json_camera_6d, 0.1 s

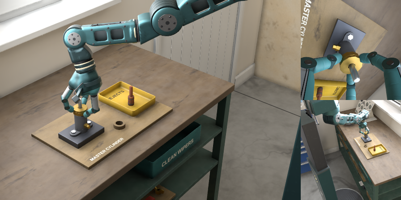R -217 25 1557, -24 70 67, -71 -60 38, 38, tips 0 -28 151, 23 13 151, -23 14 151. Base. Camera 979, 2 -84 -54
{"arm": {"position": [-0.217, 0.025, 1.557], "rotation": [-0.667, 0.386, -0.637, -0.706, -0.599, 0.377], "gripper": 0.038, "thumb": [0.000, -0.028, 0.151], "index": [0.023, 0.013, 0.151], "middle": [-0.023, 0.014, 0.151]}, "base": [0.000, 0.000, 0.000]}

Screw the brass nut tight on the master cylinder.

{"arm": {"position": [-0.217, 0.024, 1.558], "rotation": [-0.942, 0.158, -0.297, -0.314, -0.733, 0.604], "gripper": 0.023, "thumb": [0.000, -0.005, 0.140], "index": [-0.006, -0.003, 0.134], "middle": [0.006, -0.004, 0.133]}, "base": [0.000, 0.000, 0.000]}
